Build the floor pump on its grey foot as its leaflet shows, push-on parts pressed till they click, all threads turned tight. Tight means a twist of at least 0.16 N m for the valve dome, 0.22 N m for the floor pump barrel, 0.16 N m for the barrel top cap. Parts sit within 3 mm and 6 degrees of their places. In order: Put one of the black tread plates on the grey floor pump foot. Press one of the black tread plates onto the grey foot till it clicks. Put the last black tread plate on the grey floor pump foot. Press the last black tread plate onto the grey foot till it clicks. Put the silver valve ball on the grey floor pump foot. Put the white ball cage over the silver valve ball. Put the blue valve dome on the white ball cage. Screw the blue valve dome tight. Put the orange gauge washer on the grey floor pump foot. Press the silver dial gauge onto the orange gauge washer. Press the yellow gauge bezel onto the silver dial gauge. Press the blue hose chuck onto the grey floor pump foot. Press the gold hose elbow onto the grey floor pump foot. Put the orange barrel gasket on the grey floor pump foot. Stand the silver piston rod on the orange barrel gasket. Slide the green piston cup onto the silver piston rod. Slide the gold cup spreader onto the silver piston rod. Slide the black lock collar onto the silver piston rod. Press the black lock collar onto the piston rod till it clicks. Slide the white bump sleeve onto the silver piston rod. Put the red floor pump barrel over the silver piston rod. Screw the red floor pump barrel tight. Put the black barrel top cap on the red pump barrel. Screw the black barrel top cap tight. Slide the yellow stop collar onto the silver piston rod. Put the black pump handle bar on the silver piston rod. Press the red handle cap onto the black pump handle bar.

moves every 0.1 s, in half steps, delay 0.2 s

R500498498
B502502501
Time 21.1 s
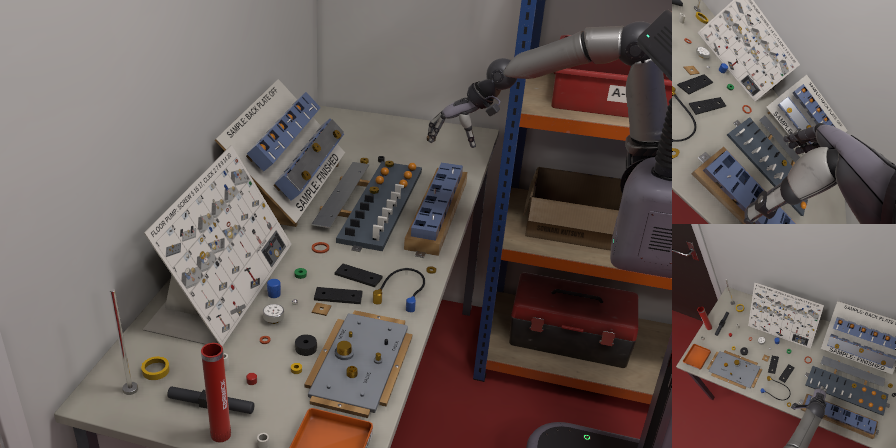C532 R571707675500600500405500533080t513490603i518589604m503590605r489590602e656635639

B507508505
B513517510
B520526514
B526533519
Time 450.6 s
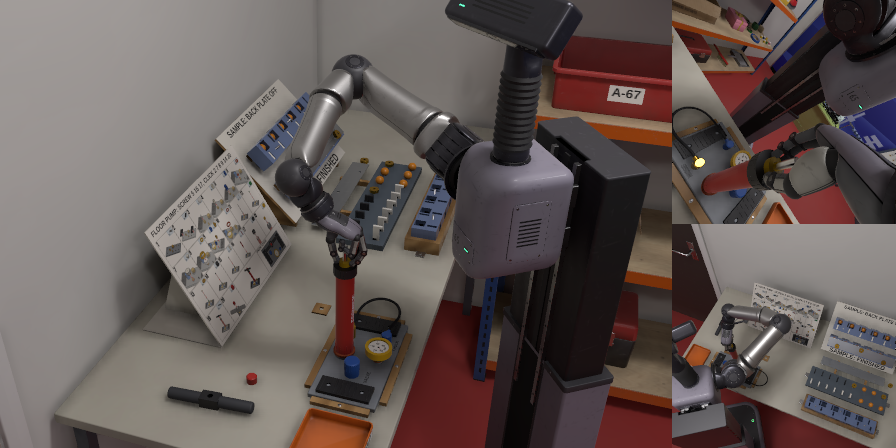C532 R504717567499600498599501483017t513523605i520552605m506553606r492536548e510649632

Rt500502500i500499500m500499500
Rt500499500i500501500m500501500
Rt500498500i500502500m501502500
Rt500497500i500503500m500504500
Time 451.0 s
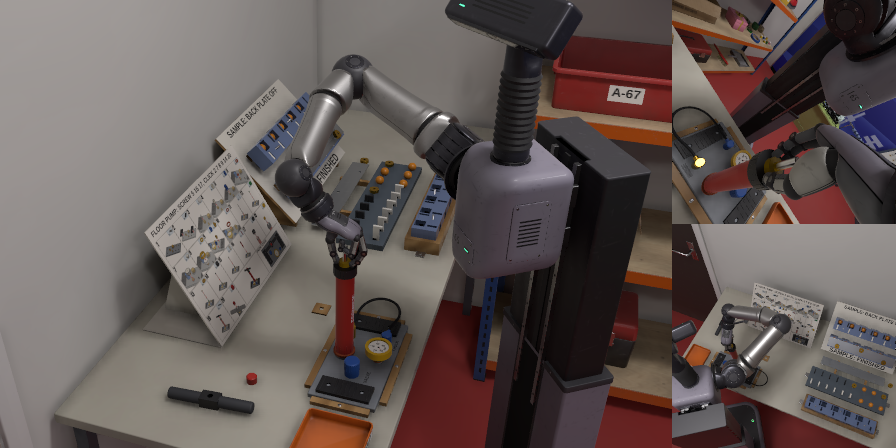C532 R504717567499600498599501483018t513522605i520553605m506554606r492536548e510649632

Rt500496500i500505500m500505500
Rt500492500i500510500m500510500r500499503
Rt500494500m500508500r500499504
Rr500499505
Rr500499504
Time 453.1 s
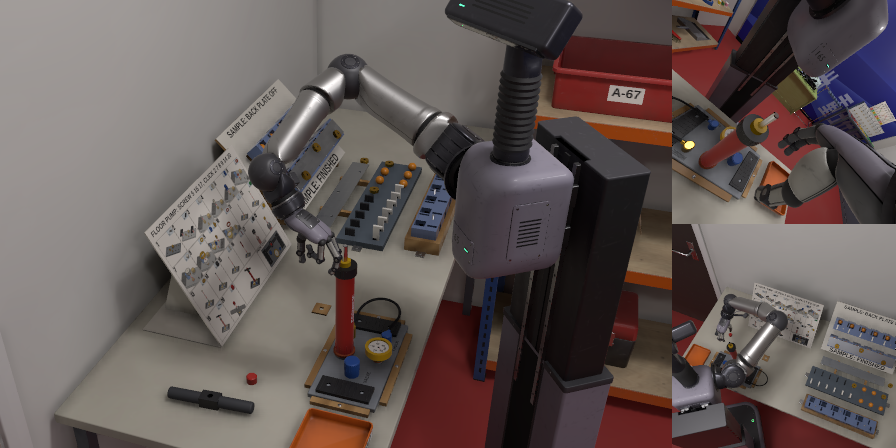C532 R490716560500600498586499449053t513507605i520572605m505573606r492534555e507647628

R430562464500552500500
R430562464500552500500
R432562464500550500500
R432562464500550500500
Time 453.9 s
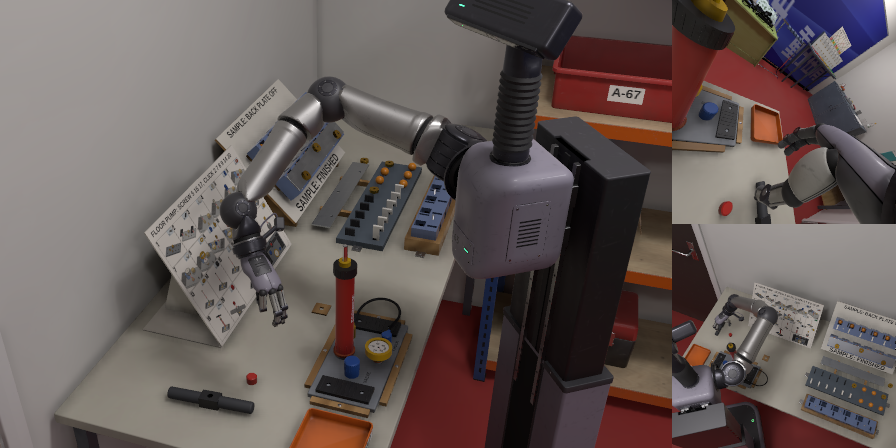C532 R467736549500600499546499411053t513507605i520572605m505573606r492534555e497655617

R432562464500552500500
R432562464500550500500
R432562464500550500500
R432560464500550502500
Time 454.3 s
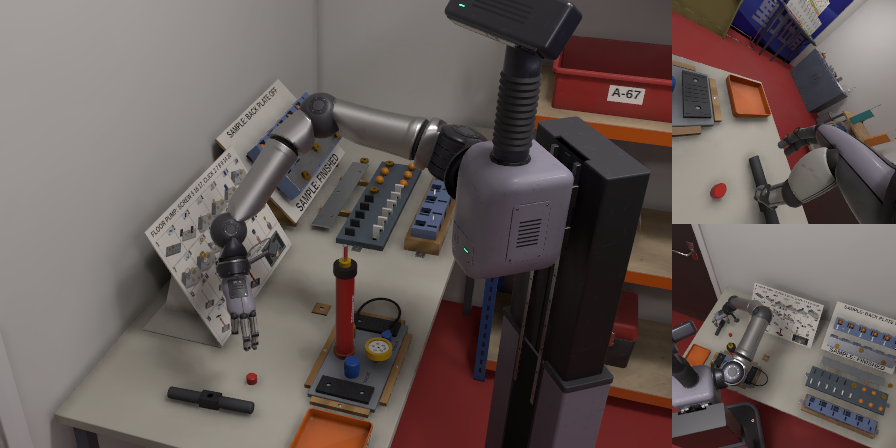C532 R457744544500600500522500403053t513507605i520572605m505573606r492534555e493661610

R432560464500552502500
R434560464500550502500
R440562467500546500500
R457564476500534500500
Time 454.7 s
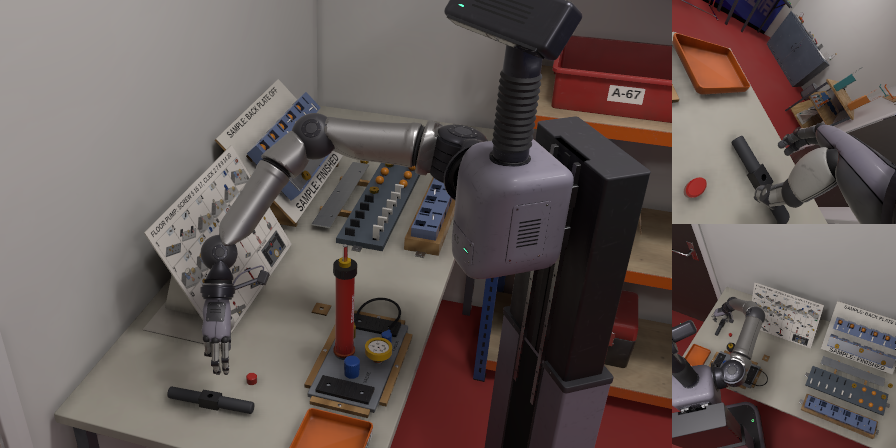C532 R445756538500600500491500400053t513507605i520572605m505573606r492534555e490668601

R477560485
R490544491
R498526496
hold
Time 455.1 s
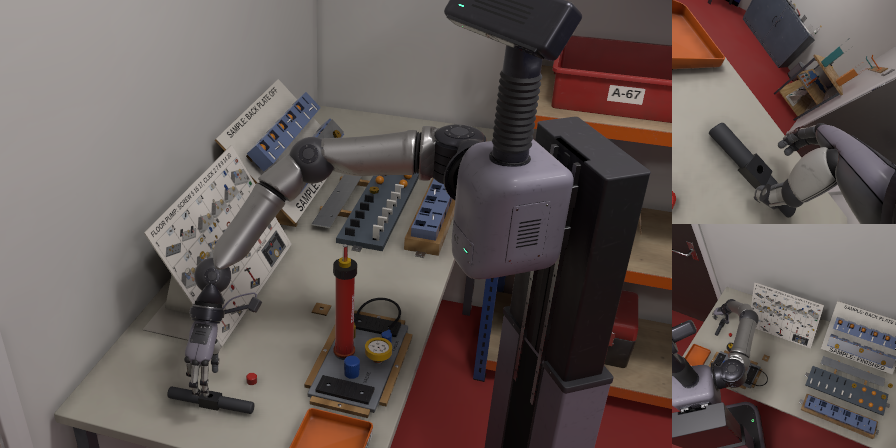C532 R438766534501600500474500403053t513507605i520572605m505573606r492534555e489677593

hold
hold
hold
R504514498t500503500i500496500m500496500
R504530498t500504500i500495500m500495500
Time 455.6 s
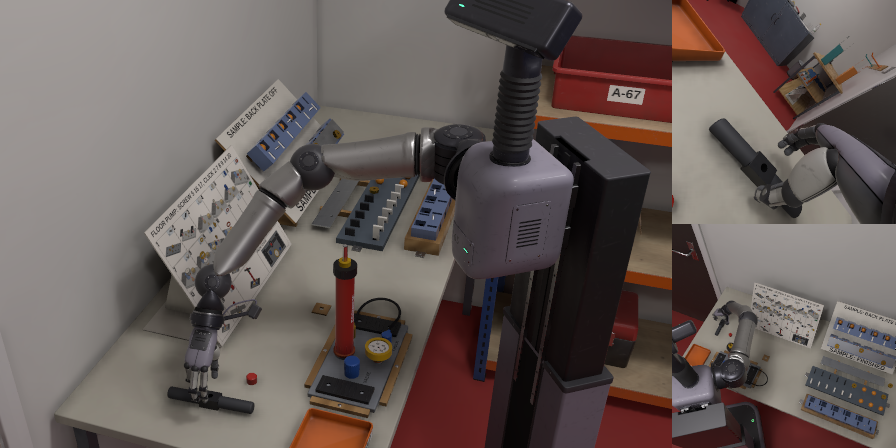C532 R437768534500600500473500404053t513507605i520572605m505573606r492534555e489680592

R504540498i500495500m500495500
R504540498t500503500
R504530498
R502518498t500507499i500496500m500496499r500500498
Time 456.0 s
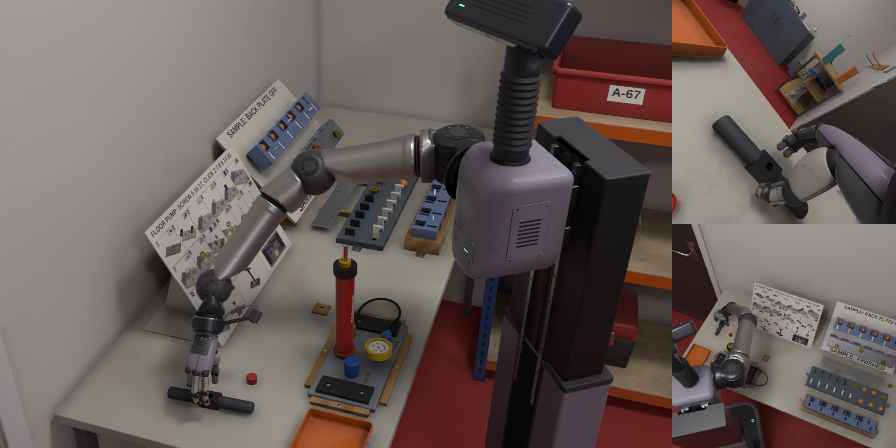C532 R438771534500600500473500404047t513509605i520568605m505569606r492534555e489683591

Rt500501500i500499500m500498500r500500501
Ri500501500m501500500r500500501
hold
Rt500504500i500495500m500495500
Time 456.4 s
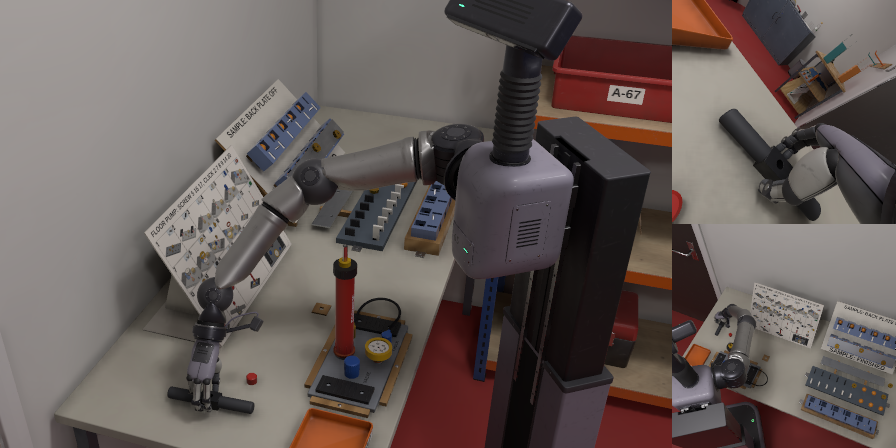C532 R438776534500600500473500404038t513514604i520565605m505565605r492534554e490687589

Ri500495500
Rt500505500i500495500m500495500
Rt500505500i500495500m500494500
Rt500505500i500495500m500495500
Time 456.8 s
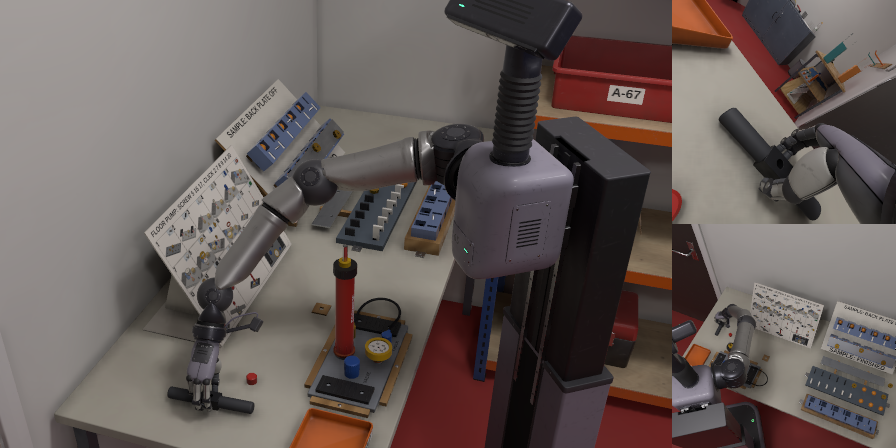C532 R438776534500600500473500404033t513516605i520562605m505561605r492534556e490687589

Rt500505500i500494500m500494500
Rt500505500i500494500m500494500
Rt500502499i500499499m500499499
Rt500507498i499498499m500498498r500500499
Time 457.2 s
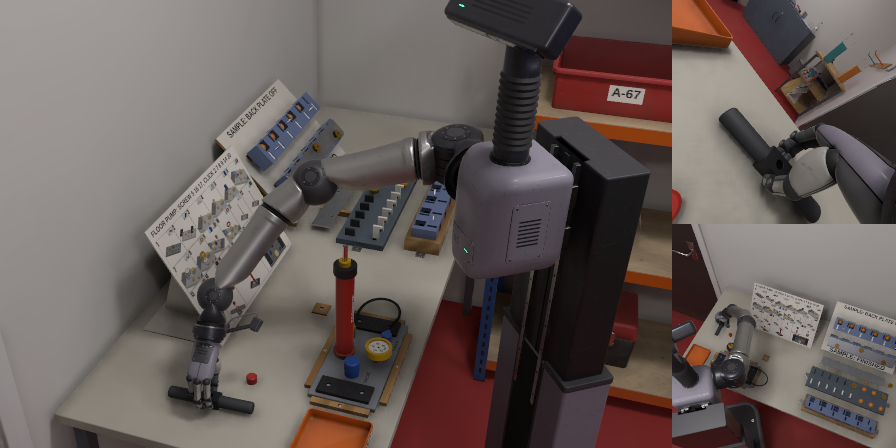C532 R438776534500600500473500404023t513520605i520556606m505556606r492534556e490687589

Rt501511497i499497499m500496498r500500497
hold
R502492498t500509498i500495499
R502484498r500500498
R502474498r500500498
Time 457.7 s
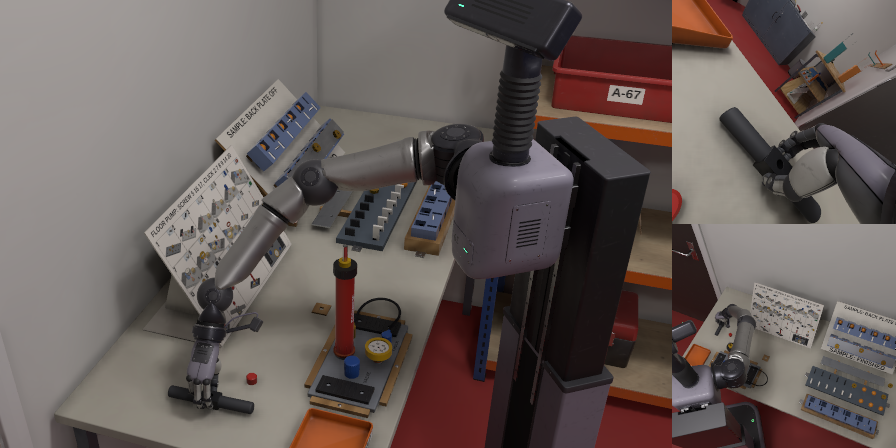C532 R438776534500600500473500404022t513521604i520556605m506556605r492534554e490687589

R502464500
R504456500r500500498
R502452498
R504462498
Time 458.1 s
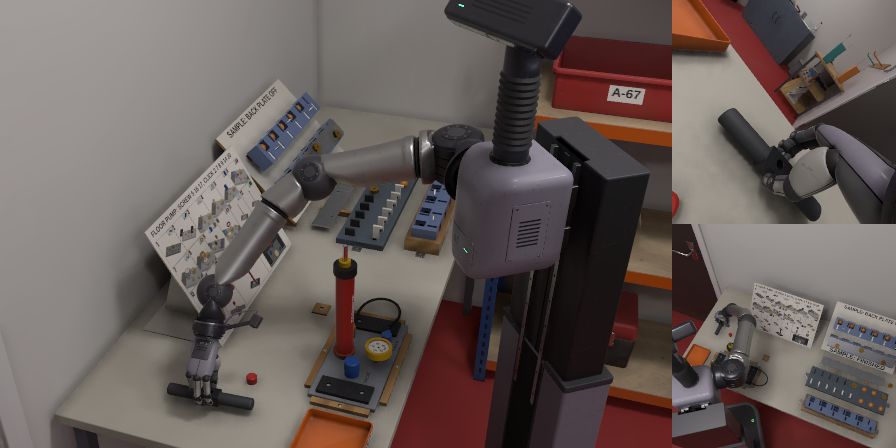C532 R438773534500600500473500404022t513521604i520556605m506556606r492534551e490684590

R502474498t501508498r500501498
hold
hold
hold
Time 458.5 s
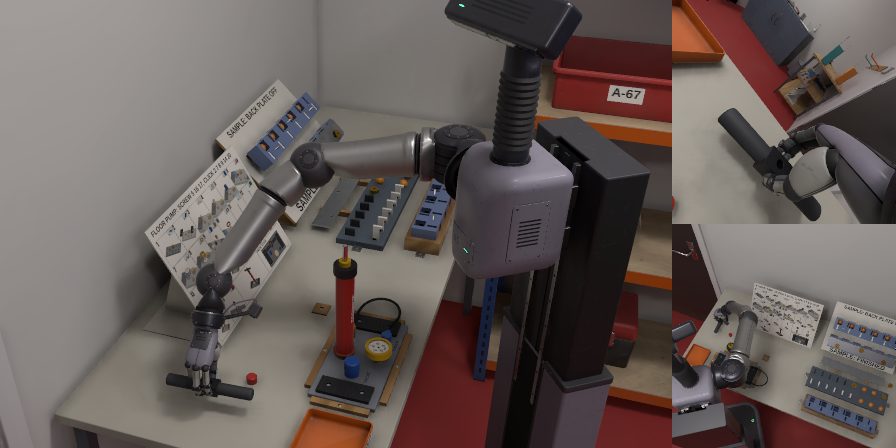C532 R438767534500600500473500404022t513521604i520556605m506556606r492534549e489679592

Rt501509498i499496499r500501499
hold
hold
R504472500500490500500
R506444500500480500500
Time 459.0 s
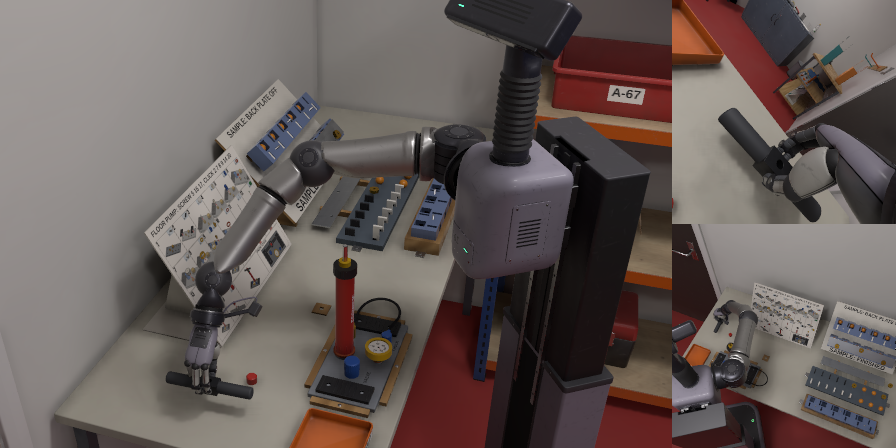C532 R438767534500600500473500404022t513521604i520556605m506556605r492536548e489678592

R508408502500468500500
R510382503500460500500
R512366505500454500500
R514358505500450500500e507436520
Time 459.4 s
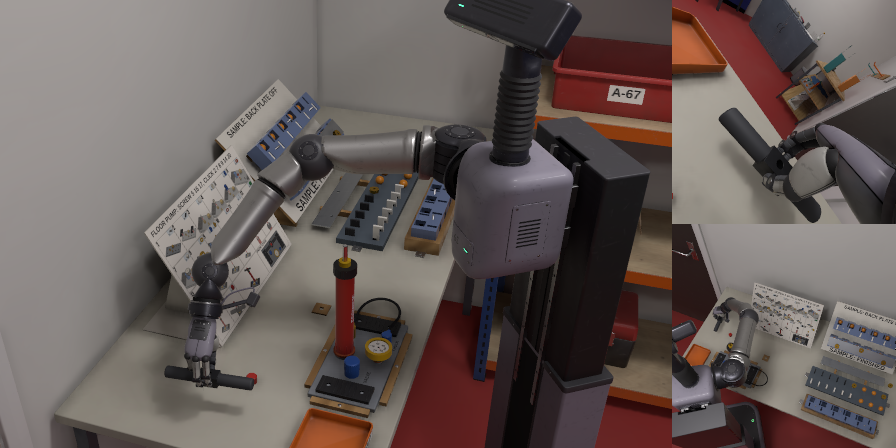C532 R438760534500600500482500402022t513521604i520556605m506556605r492536547e489674594

R522360507500448500500
R529366512500448500500
R541376518500448500500
R555388525500448500500
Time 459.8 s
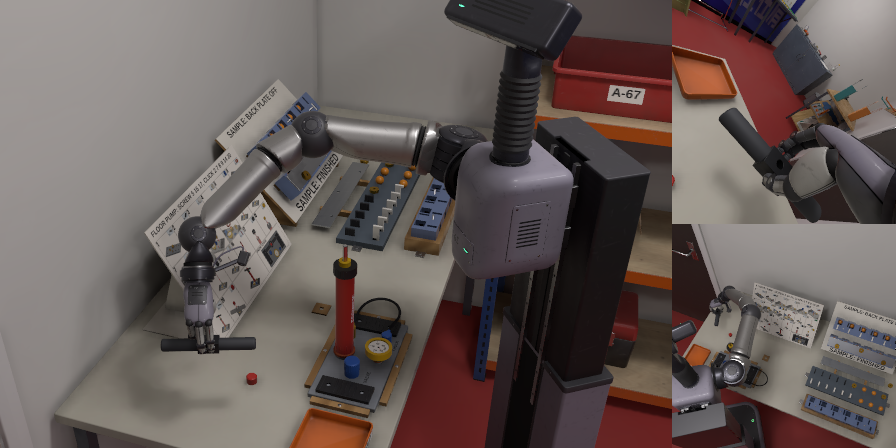C532 R439742535500600500504500400022t513521604i520556605m506556605r492536547e490663597

R570402532500448500500
R584416539500448498500
R598430545502448498500
R611440552502448498500
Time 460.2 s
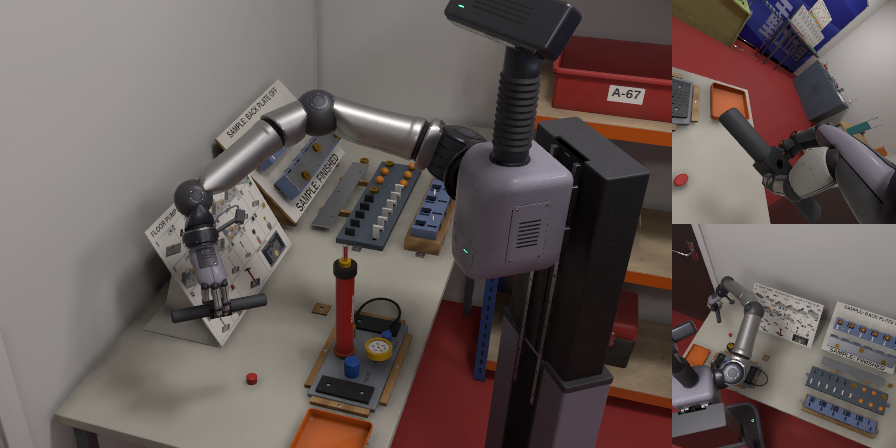C532 R447721539500600499535499406022t513521604i520556605m506556605r492536547e492654602

R619448557500448498500
R625454559500448498500
R629456561500448498500e550486579
R629458561500448498500
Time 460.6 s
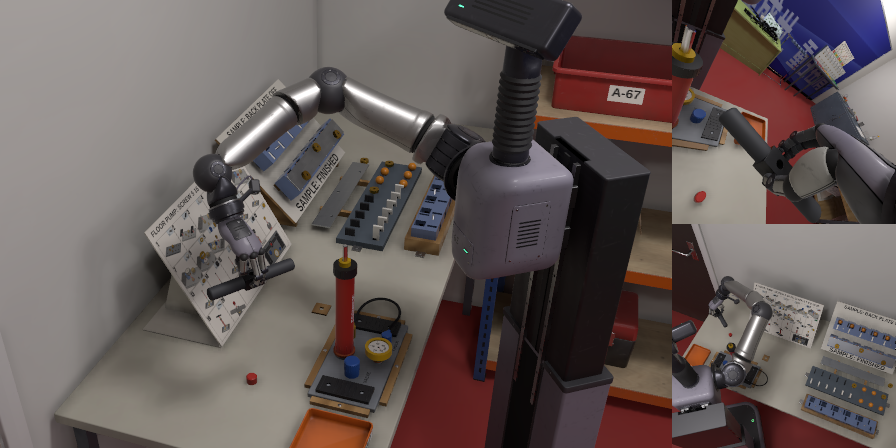C532 R463711547500600500560500420022t513521604i520556605m506556605r492536547e498647612

R629458561500448498500
R629458561502448500500
R625460559502448500500
R617468555502452498500
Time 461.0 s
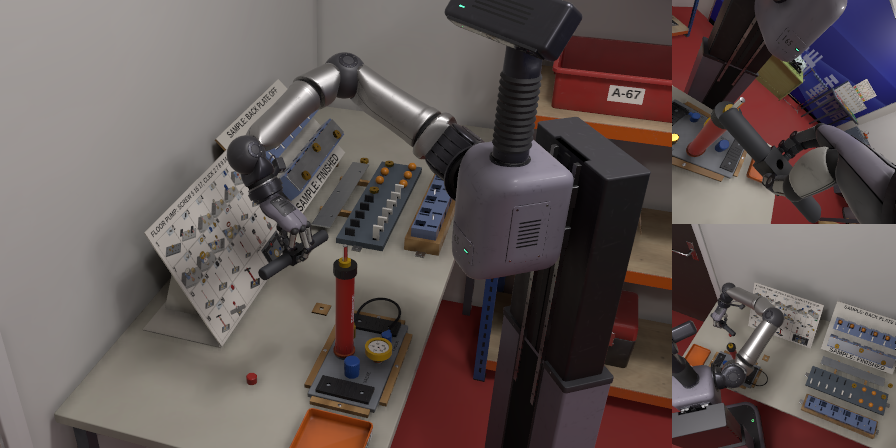C532 R483704556500600499580499440022t513521604i520556605m506556605r492536547e506645625

R588492541500464498500
R557518525500476498500
R529526512
R514520503
